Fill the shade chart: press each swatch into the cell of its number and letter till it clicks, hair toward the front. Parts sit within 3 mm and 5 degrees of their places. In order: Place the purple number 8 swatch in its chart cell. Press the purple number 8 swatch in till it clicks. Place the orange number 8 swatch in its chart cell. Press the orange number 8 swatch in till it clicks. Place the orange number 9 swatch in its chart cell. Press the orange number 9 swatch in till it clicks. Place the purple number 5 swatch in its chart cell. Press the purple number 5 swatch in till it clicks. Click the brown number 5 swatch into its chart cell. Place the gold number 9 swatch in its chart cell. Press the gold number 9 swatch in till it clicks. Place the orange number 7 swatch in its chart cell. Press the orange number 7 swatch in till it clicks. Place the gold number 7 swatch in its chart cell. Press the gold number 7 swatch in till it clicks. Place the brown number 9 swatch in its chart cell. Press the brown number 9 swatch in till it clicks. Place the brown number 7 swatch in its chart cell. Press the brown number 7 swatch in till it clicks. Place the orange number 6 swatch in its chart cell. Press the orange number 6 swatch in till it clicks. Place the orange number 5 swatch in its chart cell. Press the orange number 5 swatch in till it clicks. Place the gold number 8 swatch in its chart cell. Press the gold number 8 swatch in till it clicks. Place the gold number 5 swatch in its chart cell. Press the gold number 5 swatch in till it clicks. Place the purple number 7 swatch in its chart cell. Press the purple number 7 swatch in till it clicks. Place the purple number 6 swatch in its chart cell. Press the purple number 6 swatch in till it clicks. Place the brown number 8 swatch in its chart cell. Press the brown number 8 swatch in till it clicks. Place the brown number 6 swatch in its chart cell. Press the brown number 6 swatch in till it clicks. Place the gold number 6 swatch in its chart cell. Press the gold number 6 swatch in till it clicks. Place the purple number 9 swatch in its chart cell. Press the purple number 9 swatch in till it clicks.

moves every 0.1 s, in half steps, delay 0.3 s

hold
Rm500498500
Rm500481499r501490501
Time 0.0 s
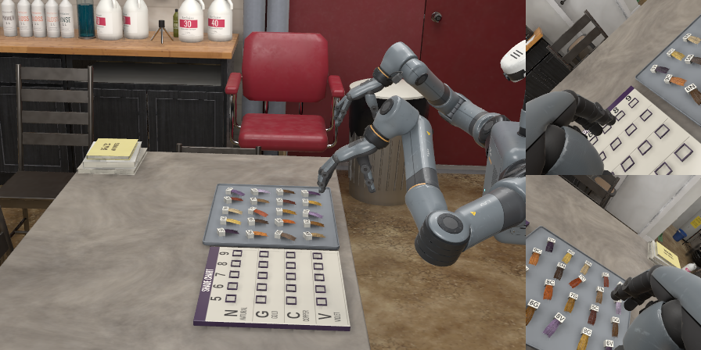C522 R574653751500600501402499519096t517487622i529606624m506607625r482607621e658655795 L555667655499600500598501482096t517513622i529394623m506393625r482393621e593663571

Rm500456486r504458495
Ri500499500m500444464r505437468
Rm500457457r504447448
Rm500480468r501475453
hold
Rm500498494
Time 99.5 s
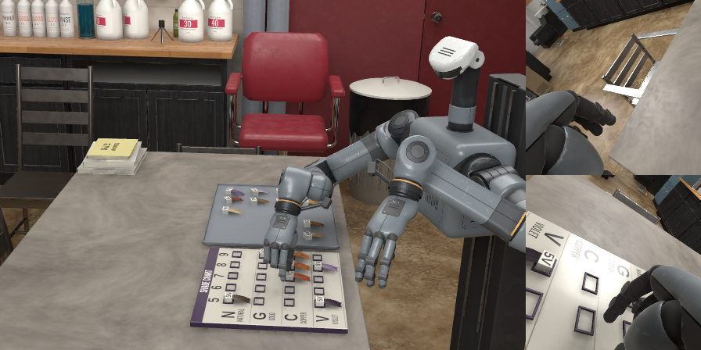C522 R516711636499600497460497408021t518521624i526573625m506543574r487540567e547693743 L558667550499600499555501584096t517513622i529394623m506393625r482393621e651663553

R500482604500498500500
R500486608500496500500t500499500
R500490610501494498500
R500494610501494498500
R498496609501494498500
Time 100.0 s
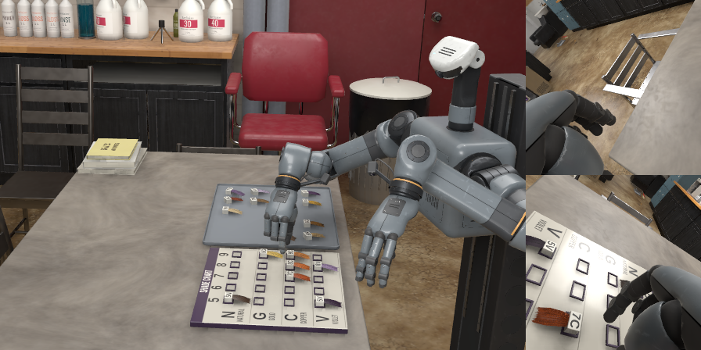C522 R516705658498600496461496408022t517520623i526573625m506543574r487540567e554691764 L558667550499600499555501584096t517513622i529394623m506393625r482393621e651663553

R498496609501492498500
R500498610500490500500
R500498610502490501500
R497500611503492499500
R497502611501492498500
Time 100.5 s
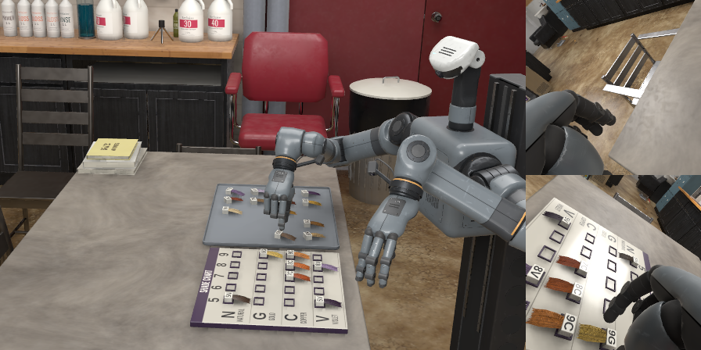C522 R516703688499600496467496406022t517519623i526573625m506543574r487540567e571685786 L558667550499600499555501584096t517513622i529394623m506393625r482393621e651663553

R497504611501492498500e565498531
R498506609500490500500
R497508611500490500500
R496508609503492499500
R497510599503494499500
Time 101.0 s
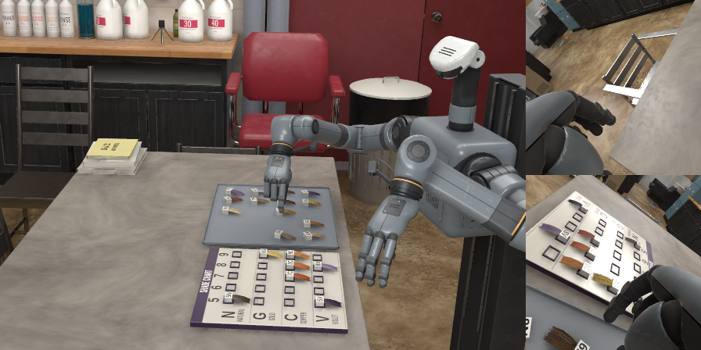C522 R516704718499600496475496403022t517519623i526573625m506543574r487540567e589682797 L558667550499600500555501584096t517513622i529394623m506393625r482393621e651663553

R498512586501494498500
R497514569501494498500
R497516550500496500500
R500514532
R500510517502498501500
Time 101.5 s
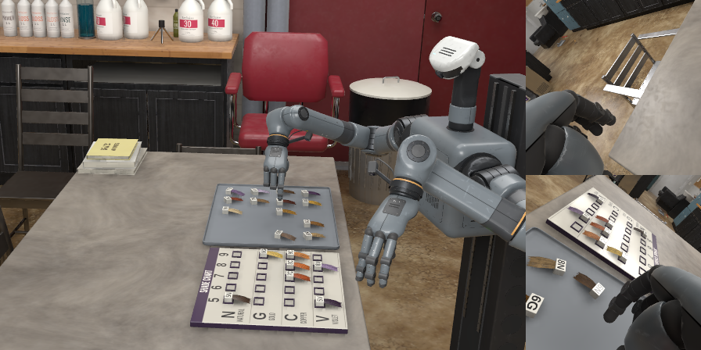C522 R516707745499600496483496402022t517519623i526573625m506543574r487540567e598684798 L558667550499600499555501584096t517513622i529394623m506393625r482393621e651663553

R500506506
hold
hold
hold
R502522501
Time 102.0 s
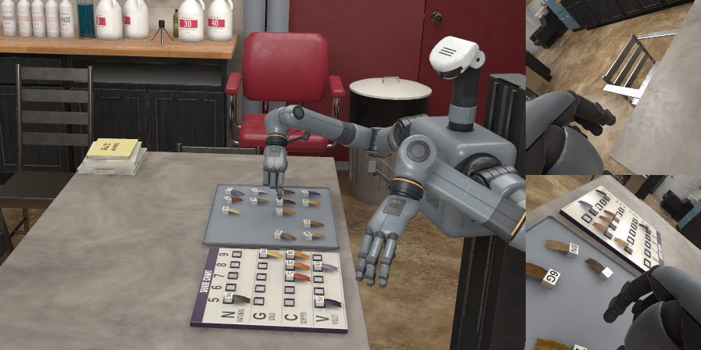C522 R516709750499600496484496401022t517519623i526573625m506543574r487540567e599685798 L558667550499600499555501584096t517513622i529394623m506393625r482393621e651663553

R504542501
R504550501
R500544500500498500500
R500534500
R500524500500500500500t500503500i500498500
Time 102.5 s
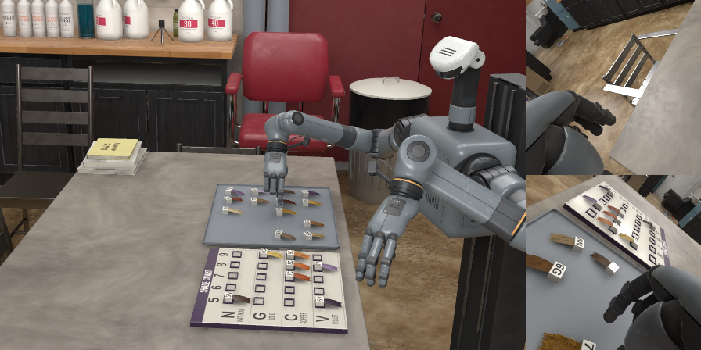C522 R517717750499600497484497401022t517519623i526573625m506543574r487540567e601687798 L558667550499600499555501584096t517513622i529394623m506393625r482393621e651663553

R500518500t500508500i499492500
R500512500t500512500i499488500
Rt500511500i499489500
Rt500502499i500498499
Rt501505498i500495497m500500498r500500498
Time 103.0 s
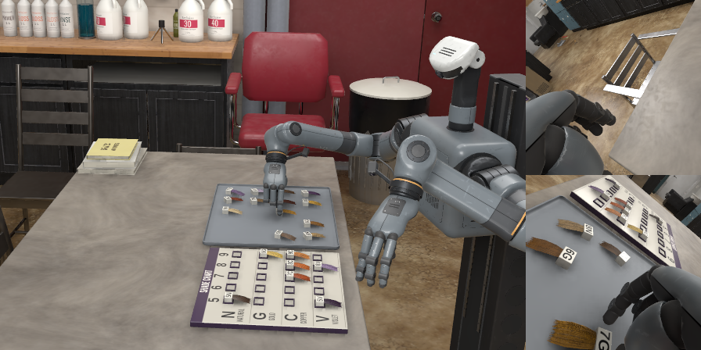C522 R517723750499600497485497401011t517527624i525565625m506543574r487540567e602689797 L558667550499600499555501584096t517513622i529394623m506393625r482393621e651663553

Rt501510497i499490496m500500497r500500497
hold
Rm500500497r500500497
R500496500t502511497i499490497m500500497r500500497
R499486496m500500497
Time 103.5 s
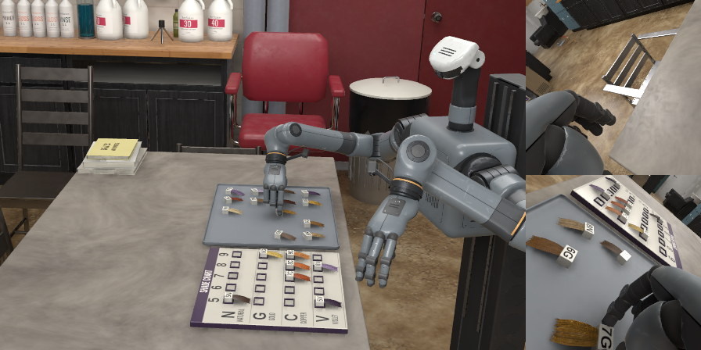C522 R517723750499600497485497401010t516528623i525564624m506543572r487540564e602689797 L558667550499600499555501584096t517513622i529394623m506393625r482393621e651663553

R500472489m500500497r500500497
R497460471
R494456449t503510498m500500497r500500497
R490458426500502500500
R489462411500504500500e455482497
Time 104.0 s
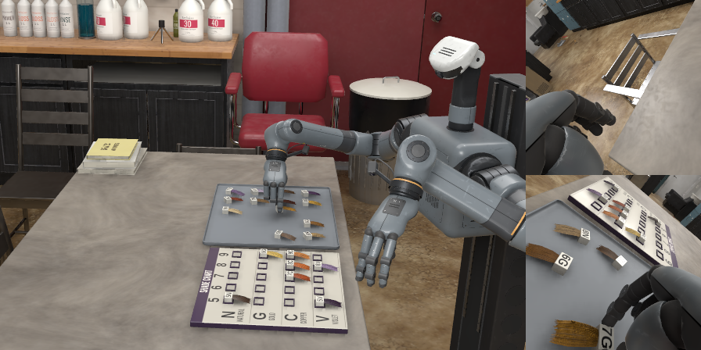C522 R516716746499600497485497401010t516528623i525564624m506544567r487540560e600687797 L558667551499600499555501584096t517513622i529394623m506393625r482393621e651663553

R489470405498504499500m500501498r500501499e448486490
R487478402498504499500
R486484400500504500500
R487486398500506500500m500501499r500501499
R489488399497506501500
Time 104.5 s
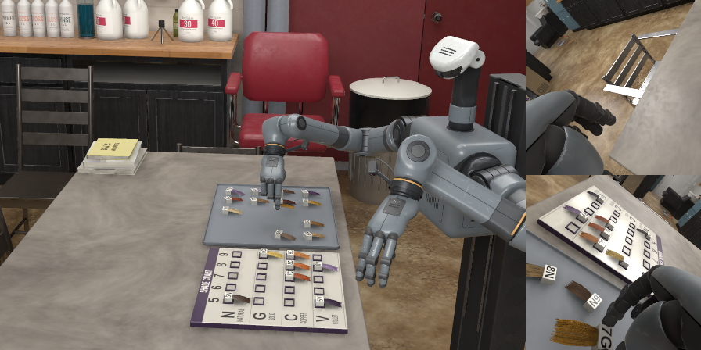C522 R513708721500600497482497402010t517528623i525564624m506544564r487541558e587684795 L558667550499600499555501584096t517513622i529394623m506393625r482393621e651662553

R489492399497506501500
R487494398497506501500
R485496397499506502500
R485498397499506502500
R488500396499506502500
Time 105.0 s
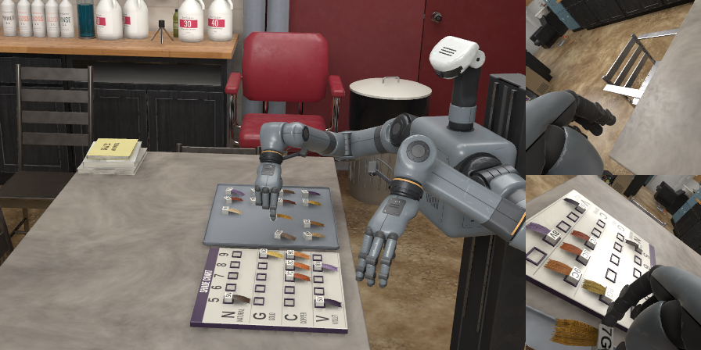C522 R509705696500600497477497403011t517528623i525564624m506545563r487542557e569685785 L558667550499600499555501584096t517513622i529394623m506393625r482393621e651662553

R488504396498506499500
R487506398498506499500
R487508398499506502500
R487510398499506502500
R487512409499506502500
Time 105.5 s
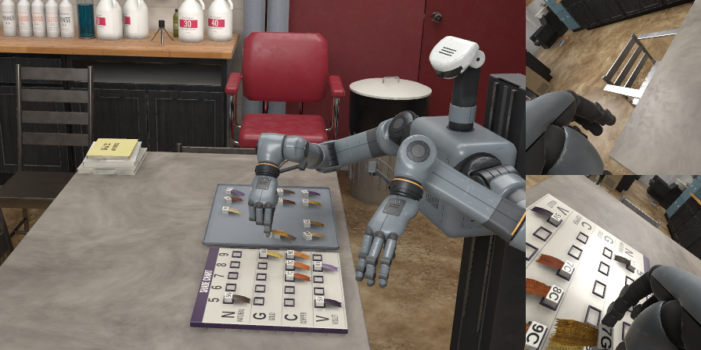C522 R505706668500600497471497404011t517528623i525564624m506545563r487542557e553688766 L558667550499600499555501584096t517513622i529394623m506393625r482393621e651662553

R489514422
R492516438497504501500
R495516454
R497516473499502502500
R498512489
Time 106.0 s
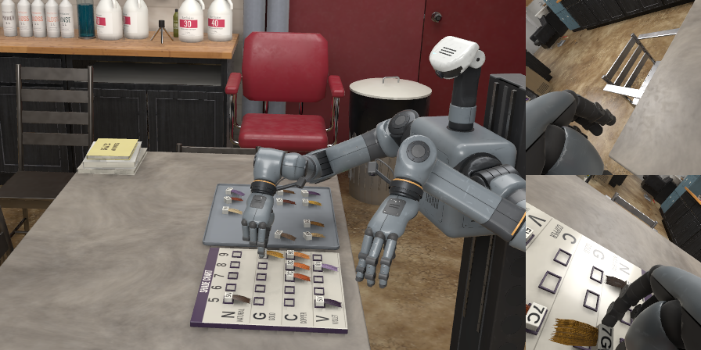C522 R502709645499600497467497406011t517528623i525564624m506545563r487542557e545689747 L558667550499600499555501584096t517513622i529394623m506393625r482393621e651662553

R499508496
hold
hold
hold
R502518505500504500500
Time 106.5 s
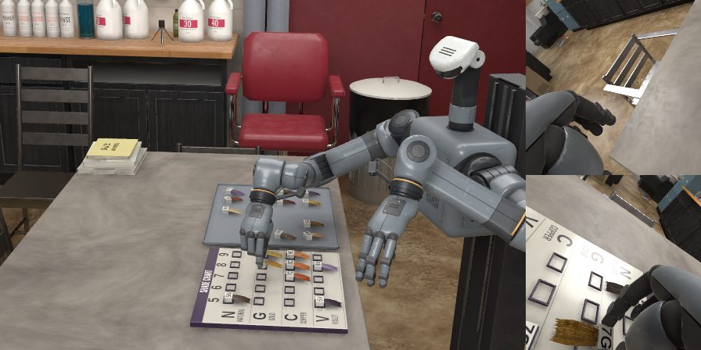C522 R501712641499600497466496406011t517528623i525564624m506545563r487542557e545690744 L558667550499600499555501584096t517513622i529394623m506393625r482393621e651663553

R503534510500508500500
R502536507
R501528503
R500520500
R500514500t502508498i499492498r500501500
Rt501503499i500498499r500501500
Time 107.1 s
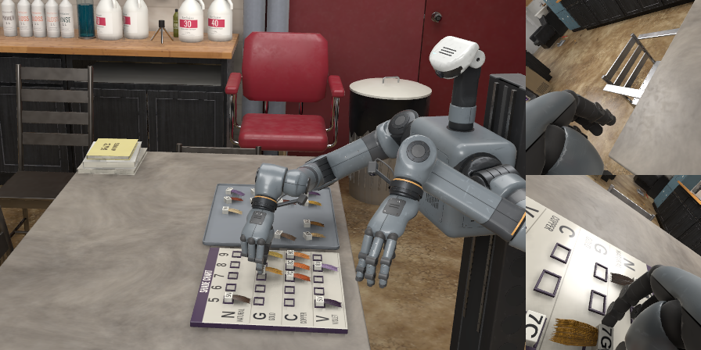C522 R502718643498600497463496407011t517528623i525564624m506545563r487542557e548693746 L558667550499600499555501584096t517513622i529394623m506393625r482393621e651663553

R500504500t500499500i500501500r500499500
R500502500t500499500i500502500r500499500
R500494500t500498500i500502500
R500480500t500498500i500503500
R499470496t500494500i500505500m500499502r500500502
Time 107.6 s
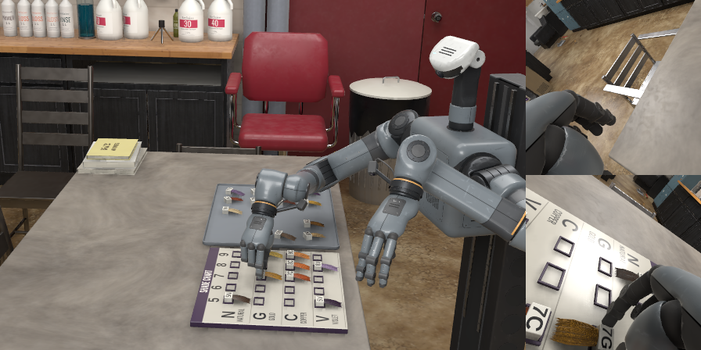C522 R502720643498600497463496407013t516526623i525566624m506545563r487542557e548694746 L558667550499600499555501584096t517513622i529394623m506393625r482393621e651663553

R491478476i500505500m500499505r500499505
R483492458m500500506r500499505
R485504465i500502500m500500506r500499506
R493512483m500500506r500499505
R497516497i500501501m500499505
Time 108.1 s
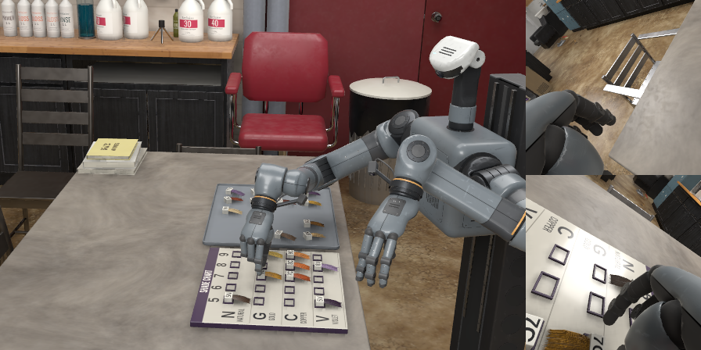C522 R500716639498600497463496407021t516521623i526571624m506544567r487541560e545691741 L558667551499600499555501584096t517513622i529394623m506393625r482393621e651663553

R500522500r500500502
R498530499t501500501r500500501
R497538501m500500501r500500501
R497538501
Rt502501501
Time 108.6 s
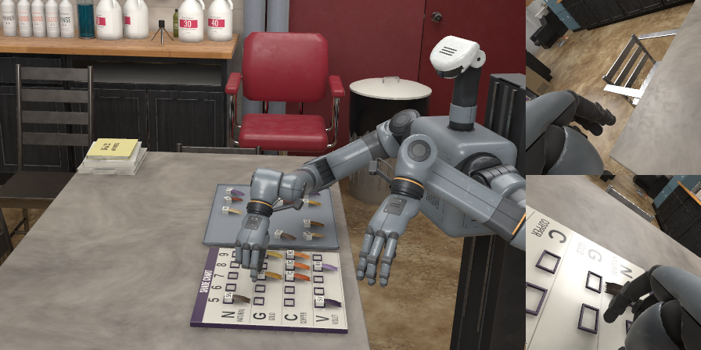C522 R499717636498600497463496407023t516519623i526573625m506544574r487540566e545691738 L559667551499600499555501584096t517513622i529394623m506393625r482393621e651662553

hold
hold
R499522504t502502501
R501506504
R499486502t502501501
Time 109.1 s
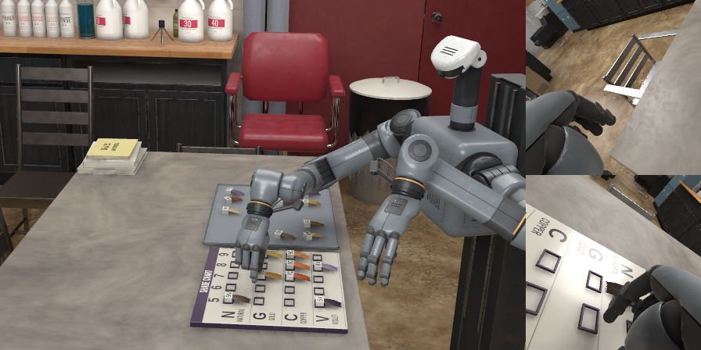C522 R499717635498600498463497407023t516519623i526573625m506544575r487540567e545691737 L559667551499600499555501584096t517513622i529394623m506393625r482393621e651663553

R501466504
R497452522
R492456546t499499499
R484468575
R478478592
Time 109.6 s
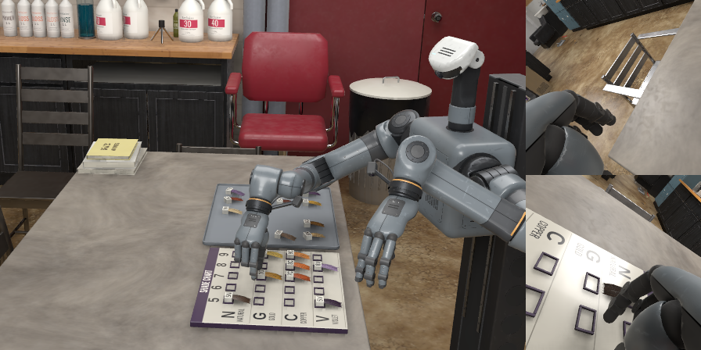C522 R499711637499600497463497407022t518520624i526573625m506544575r487540567e544689739 L558667550499600499555501584096t517513622i529394623m506393625r482393621e651663553

R477482602
R478486607
R477490608
R475492608501498498500
R475494608
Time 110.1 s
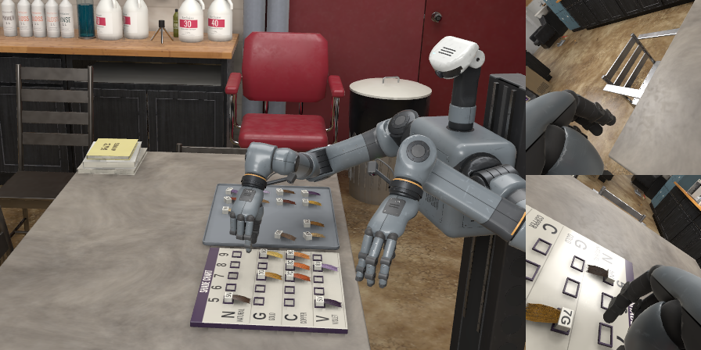C522 R494705659498600496463496407023t517519623i526573625m506544575r487540567e548687757 L558667550499600499555501584096t517513622i529394623m506393625r482393621e651663553

R475496608
R475498608500498500500
R475500608
R477502608
R477502608503498499500
